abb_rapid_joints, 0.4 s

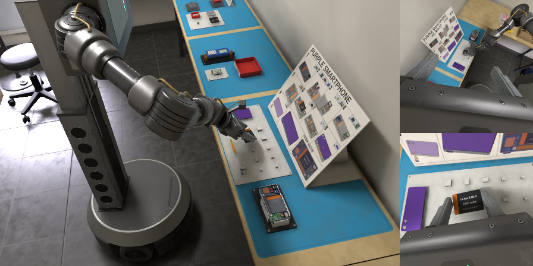R joints 78 46 -123 112 -8 -44 -76, 552 -232 58, 64 24 -73, 35 -94 0, 60. L joints 127 37 -60 127 -72 21 -40, 395 70 602, 38 -65 -66, -89 -46 -6, 110. Torso joints 815. Base. Camera 459 -1164 958, -6 72 -69, 100 1 -7
T_ROB_R: MoveAbsJ [77.8,46.0,-122.7,112.1,-7.6,-43.7,-75.6], vmax, fine, tool0;
T_ROB_R: g_MoveTo 60.4;
T_ROB_L: MoveAbsJ [126.6,36.7,-59.6,126.6,-72.0,20.9,-39.9], vmax, fine, tool0;
T_ROB_L: g_MoveTo 110.0;
Set_torso [815.2];
Set_base [0.0,0.0,0.0];

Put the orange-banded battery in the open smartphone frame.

T_ROB_R: MoveAbsJ [78.0,57.0,-120.4,106.0,-7.4,-31.3,-80.7], vmax, fine, tool0;
T_ROB_R: g_MoveTo 58.0;
T_ROB_L: MoveAbsJ [126.6,36.7,-59.6,126.6,-72.0,21.0,-40.0], vmax, fine, tool0;
